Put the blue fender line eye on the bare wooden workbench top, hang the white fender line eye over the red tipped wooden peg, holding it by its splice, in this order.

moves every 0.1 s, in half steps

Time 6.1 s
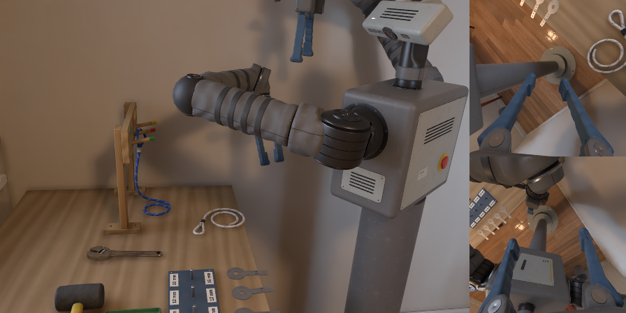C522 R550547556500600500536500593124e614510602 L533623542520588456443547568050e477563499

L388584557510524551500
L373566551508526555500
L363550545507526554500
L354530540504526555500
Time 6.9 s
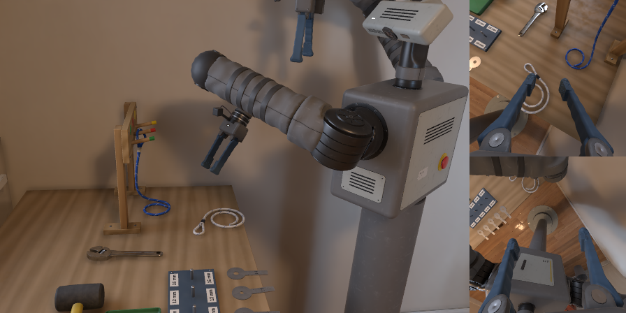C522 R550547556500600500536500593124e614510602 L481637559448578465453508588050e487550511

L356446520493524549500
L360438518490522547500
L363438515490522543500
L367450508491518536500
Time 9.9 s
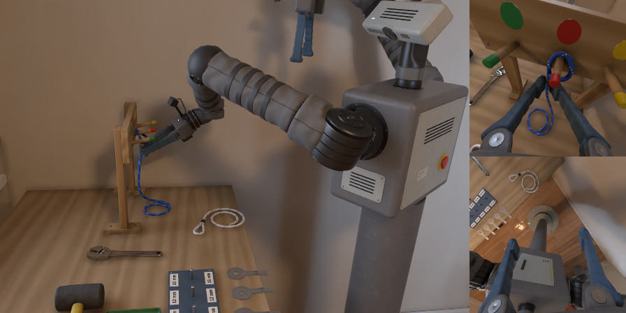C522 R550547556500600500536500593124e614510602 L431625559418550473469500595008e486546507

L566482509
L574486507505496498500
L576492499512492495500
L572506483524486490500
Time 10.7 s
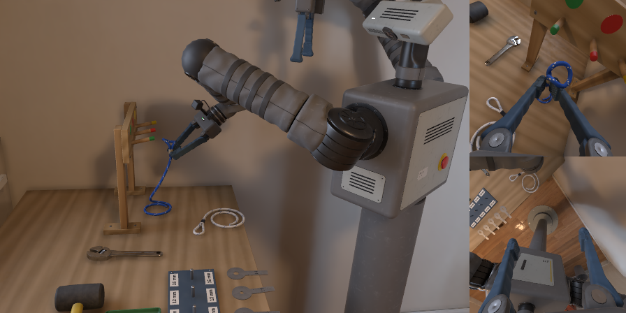C522 R550547556500600500536500593124e614510602 L456626553429567480453476585008e481543496

L549538445559460471500
L547542444556458469500
L541546443553456467500
L531554440550454464500
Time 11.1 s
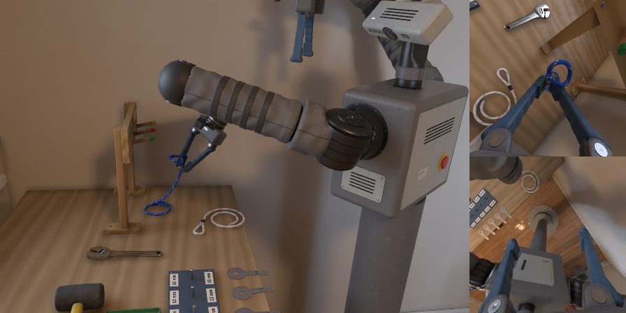C522 R550547556500600500536501593124e614510602 L464632545444582490431461561008e471553475

L519562437548452463500
L511568435546450462500e490582354
L506572432542450462500
L503572433539450460500
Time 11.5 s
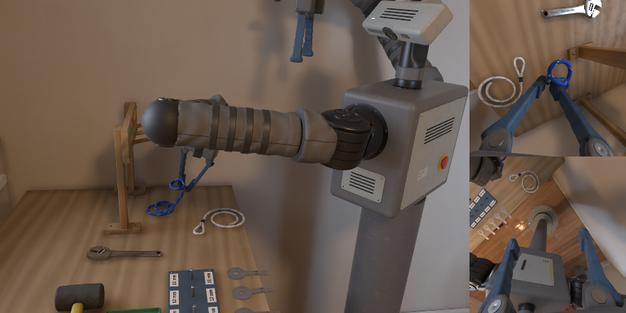C522 R550547556500600500536501593124e614510602 L467644533466594503409466525008e468568449

L501572432536450456500
L501566436532452458500
L500560443526456462500
L501552453522462464500
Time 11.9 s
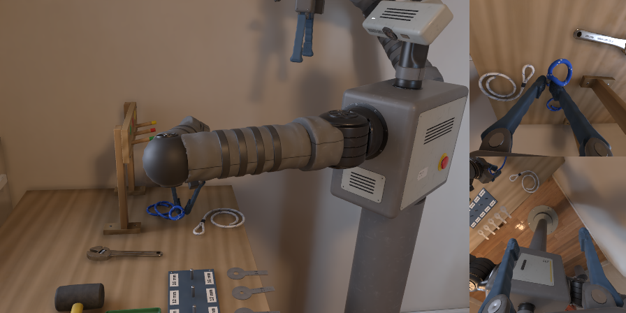C522 R550547556500600500536500593124e614510602 L468658520491598517401493487008e474578427

L502550460518468469500e533534433
L501548466515472474500e531544444
L501550469513476477500e531546453
L498550474510482483500e524540465
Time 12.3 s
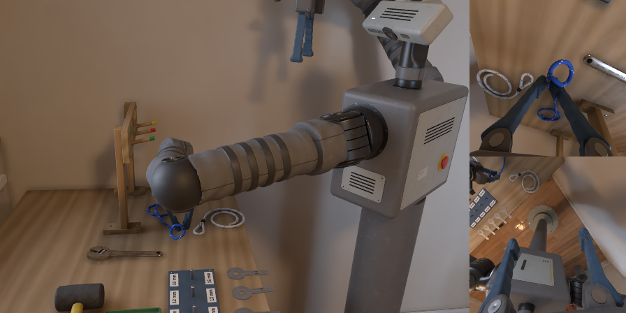C522 R550547556500600500536500593124e614510602 L468667514504596527406513468008e479585416

L499552481507488488500e519536478
L499548490504492493500e509528491
L500538496e505522498
L500522500
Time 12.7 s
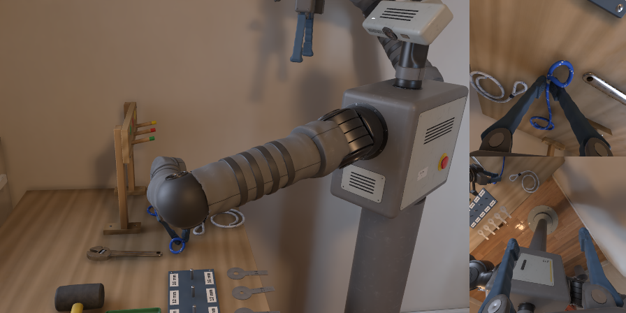C522 R550547556500600500536500593124e614510602 L467675511508595530409520463008e482590414

hold
hold
hold
L502500501500500500537
hold
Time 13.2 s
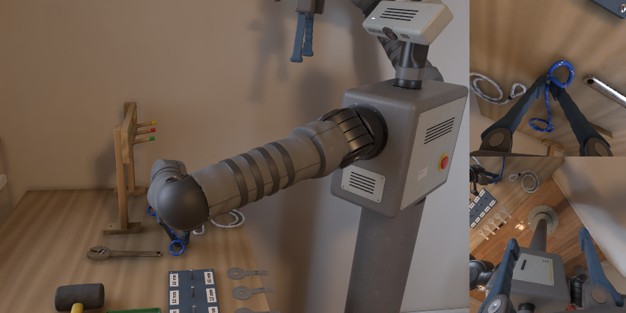C522 R550547556500600500536500593124e614510602 L468676511508595530409519463008e482591414

hold
hold
L493504496499500502500
hold
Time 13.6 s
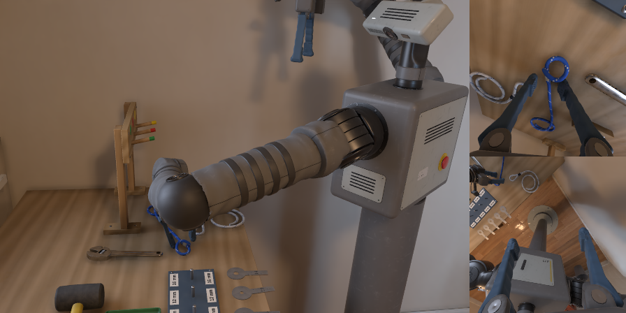C522 R550547556500600500536500593124e614510602 L468675512508595530409519463044e482591414

L495504497
L497492498
L497474501499502502500
L503454511496506503500
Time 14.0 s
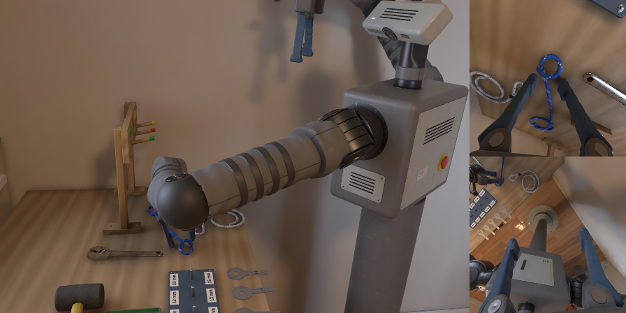C522 R550547556500600500536500593124e614510602 L468675511508595530409519463045e482590413

L513444526493514505479
L519444547489524508500
L528454568484536512500
L537474589478548515500
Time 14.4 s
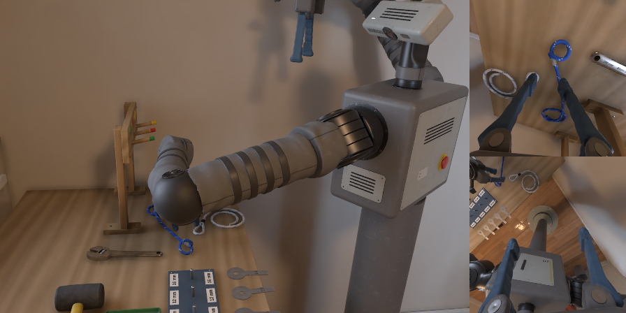C522 R550547556500600500536500593124e614510602 L471664519507597523404512475045e478592421

L541494599472552517500
L541510599473552515500
L535520586477546512500
L527524566482536508500
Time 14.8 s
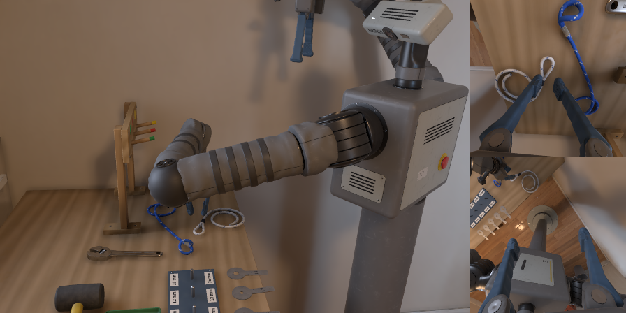C522 R550547556500600500536500593124e614510602 L478665536502600506400502506024e471598449

L519520545487524507500
L511510522
hold
hold
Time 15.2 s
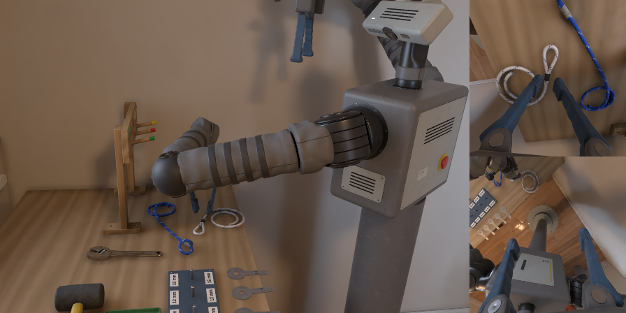C522 R550547556500600500536500593124e614510602 L481667542500600500401500517024e471598459

L500510500
L501522498500498500500
L499536497500496500500
L499542497500494500500e504514500
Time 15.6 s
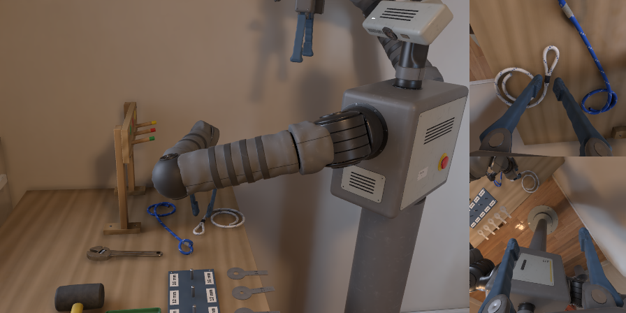C522 R550547556500600500536500593124e614510602 L481670542500600500401500516024e471600459

L498540499
L500536500
L501528498
L500520500
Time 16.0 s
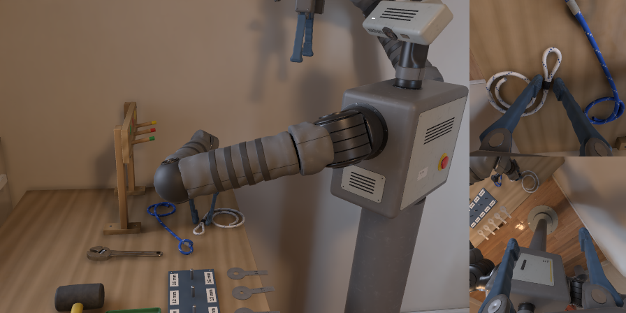C522 R550547556500600500536500593124e614510602 L481677541500600500401500514024e472602459

hold
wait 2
L500508500500500500490
L500508500500500500490
L500508500500500500490
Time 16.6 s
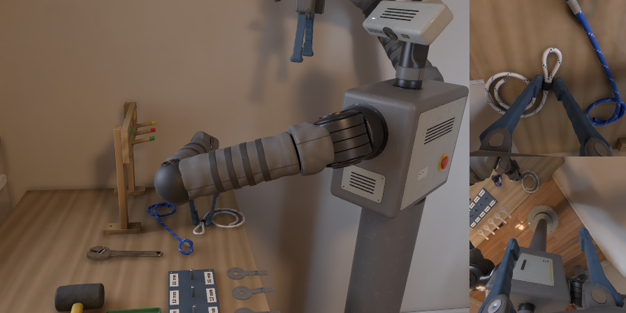C522 R550547556500600500536500593124e614510602 L481678541500600500401500514024e472603459

hold
hold
L500506500500500500493
L500506500500500500493
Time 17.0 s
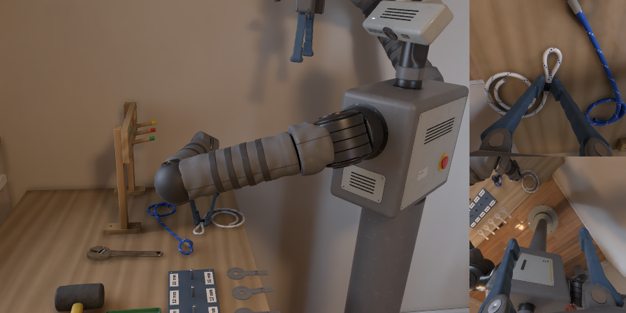C522 R550547556500600500536500593124e614510602 L481678541500600500401500514012e472603459

L500506500500500500494
L498500499500500500494
L498492499500500500494
L497476501499500502500
L495458504499504506500
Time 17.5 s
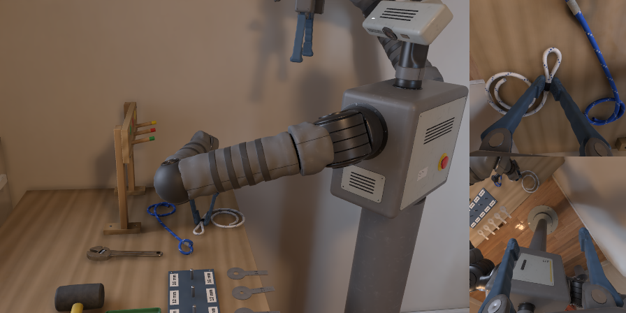C522 R550547556500600500536500593124e614510602 L480677541500600500401500514011e472602459

L490444510496510511500
L481436517493520521500
L474430527489530533500
L464428535485536544500
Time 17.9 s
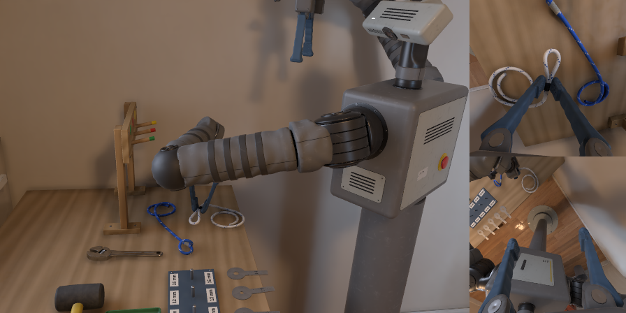C522 R550547556500600500536500593124e614510602 L477666544488599497404489525011e470595464

L461426540481540551500e494410588
L458426543477542554500e503384598
L458424543474542554500e514364606
L456424542470542554500e532356612
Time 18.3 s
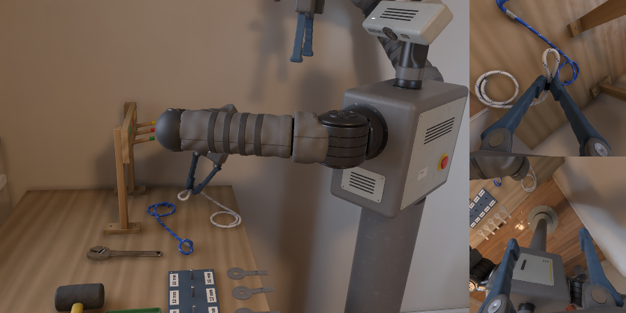C522 R550547556500600500536500593124e614510602 L470652552456589492421465551010e470576481

L457422540466538552500e547366613
L457420540462536552500
L459420541458532550500
L460422544457530549500
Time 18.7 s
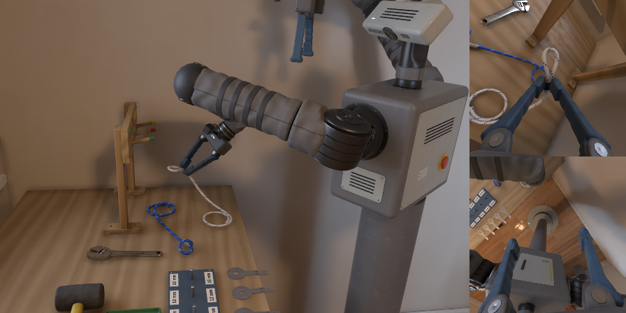C522 R550547556500600500536500593124e614510602 L464640558430571489446458573010e479554500

L460424542457526549500
L464428540459522546500
L470438534464518540500
L478452527472512530500
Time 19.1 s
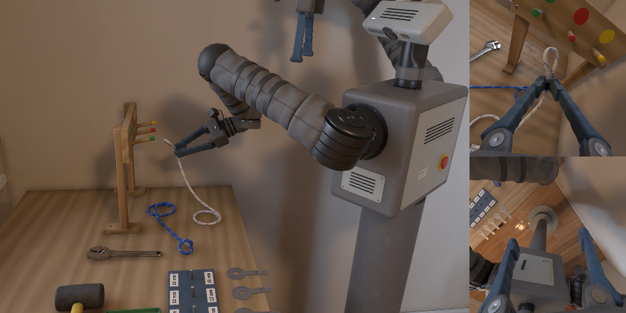C522 R550547556500600500536500593124e614510602 L456625566410540486473470591009e492545515

L487470516480508519500
L493486508490504510500
hold
hold
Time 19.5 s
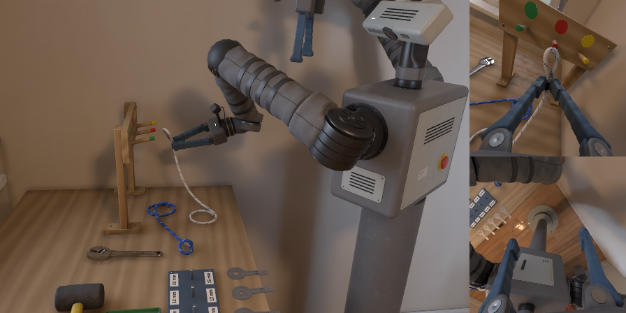C522 R550547556500600500536500593124e614510602 L454621568406531486478476595009e497544520

L502500501
hold
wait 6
L500500496493504496500
L502500492486510492500
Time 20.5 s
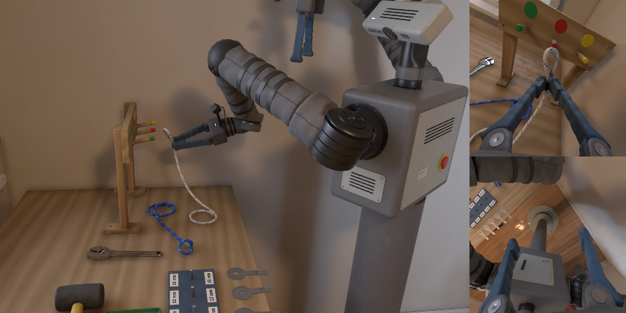C522 R550547556500600500536500593124e614510602 L454621568406531487479477595009e496544519

L503498486476518489500
L505498482467526486500
L505496478459532484500
L507496474453536481500
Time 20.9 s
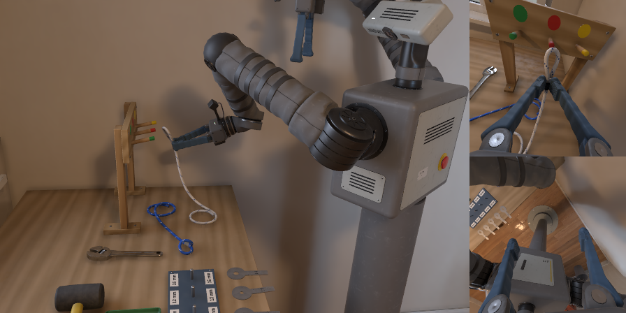C522 R550547556500600500536500593124e614510602 L455621565407537494492497600009e494538514

L507496474455536482500
L506496476460534485500
L504498481467528489500
L502498488477522492500
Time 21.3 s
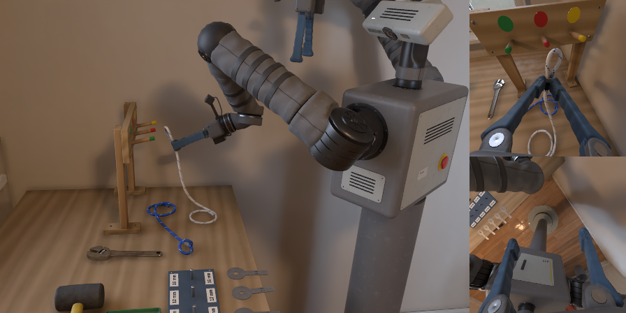C522 R550547556500600500536500593124e614510602 L456620561411545503515522596009e491532504

L501500494487512495500
hold
L501500498
hold
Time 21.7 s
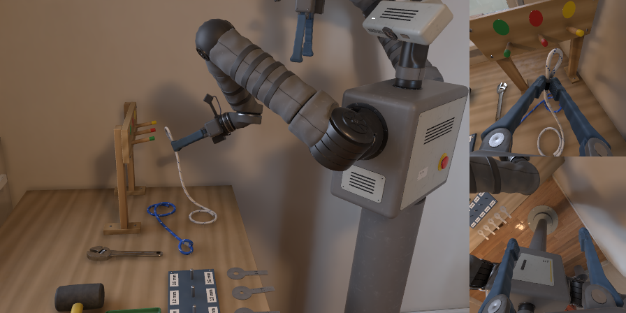C522 R550547556500600500536500593124e614510602 L456620560412547505520527594009e490531502

hold
L494494499
L487486495
L475480491
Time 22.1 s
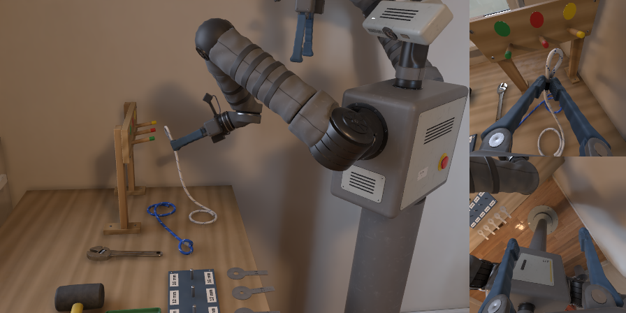C522 R550547556500600500536500593124e614510602 L455619560412547505520527594009e490530501

L467478489
L461486487
L458496488
L458504493
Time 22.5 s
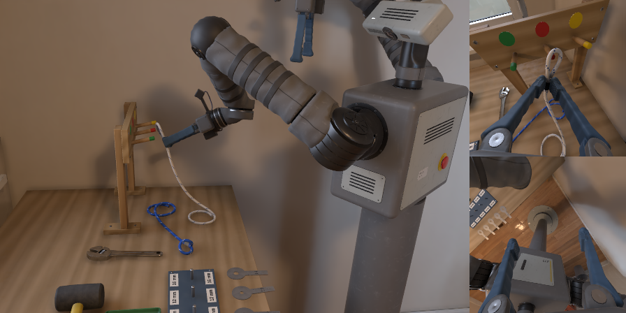C522 R550547556500600500536500593124e614510602 L449616558412547505520527594009e488529495

L458508493
L458510493
L458510493
L460510494
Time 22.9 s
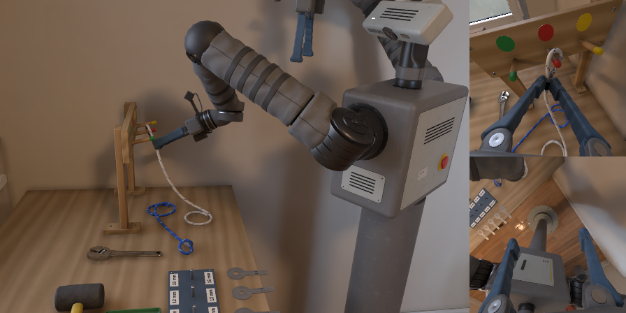C522 R550547556500600500536500593124e614510602 L442618557412547505520527594009e485532492

L464510494
L472510493
L481508496
L489506499
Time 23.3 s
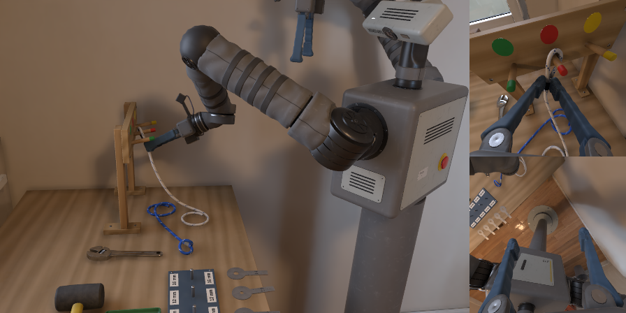C522 R550547556500600500536500593124e614510602 L436619556412547505520527594009e483534490

hold
hold
hold
hold
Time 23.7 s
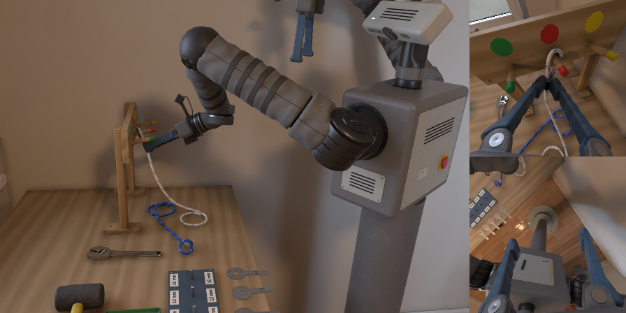C522 R550547556500600500536500593124e614510602 L435620556412547505520527594009e482534490

hold
hold
hold
hold
L500500500500500500525
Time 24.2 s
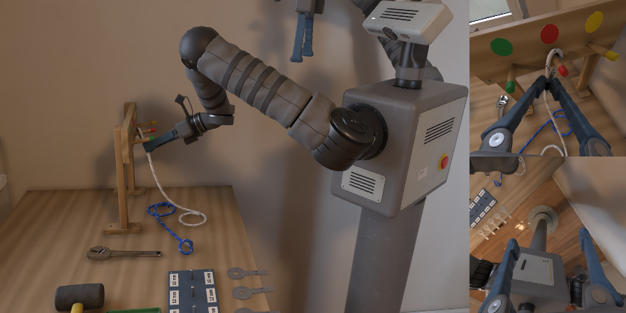C522 R550547556500600500536500593124e614510602 L435620556412547505520527594009e482534490

hold
hold
hold
hold
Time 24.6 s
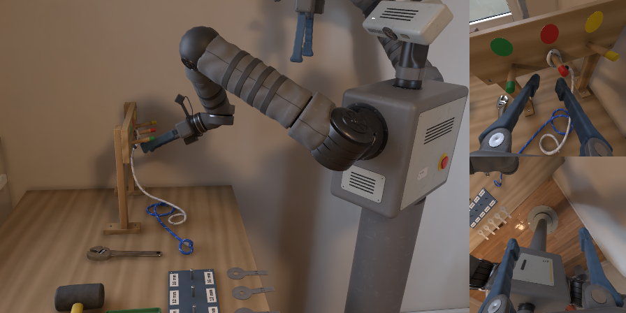C522 R550547556500600500536500593124e614510602 L435620556412547505520527594034e482534490

hold
L504500500
L513500501
L527502501
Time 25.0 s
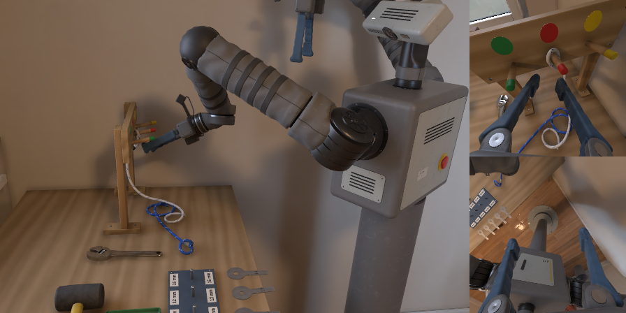C522 R550547556500600500536500593124e614510602 L436620556412547505520527594034e483534490

L542506503
L560512504499500497516e517490528
L579518505499500493500e519490531
L589520504499500490500e519492531
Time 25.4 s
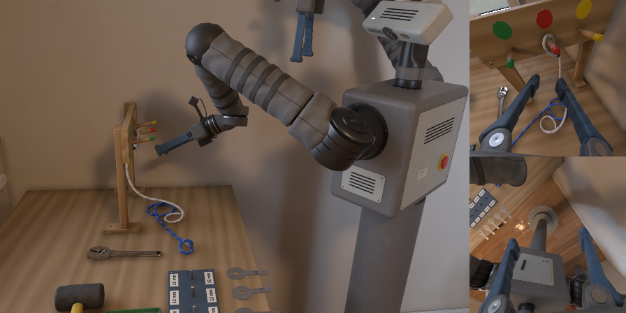C522 R550547556500600500536500593124e614510602 L448622556413549506521527594036e485533495

L592524503500500488500e516498529
L583522503500500488500e513500526
L565518502500500488500
L545512502
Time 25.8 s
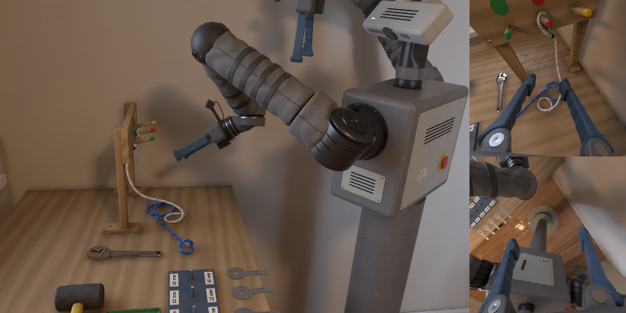C522 R550547556500600500536500593124e614510602 L462626557417555506523525594050e488532499

hold
L509502500
hold
hold
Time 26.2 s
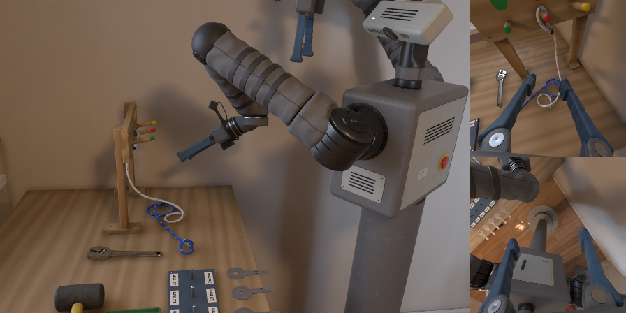C522 R550547556500600500536500593124e614510602 L464627557417556506523525594050e488533500

hold
hold
hold
hold
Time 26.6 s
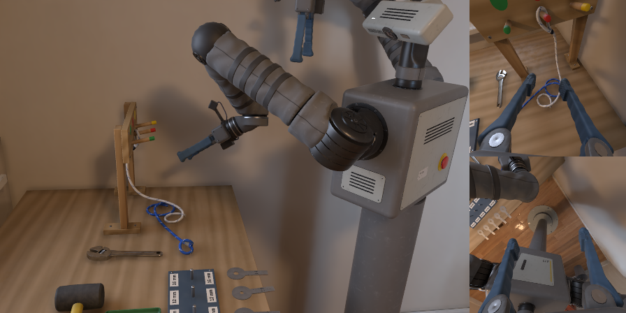C522 R550547556500600500536500593124e614510602 L464626557417556506523525594050e488533500

hold
hold
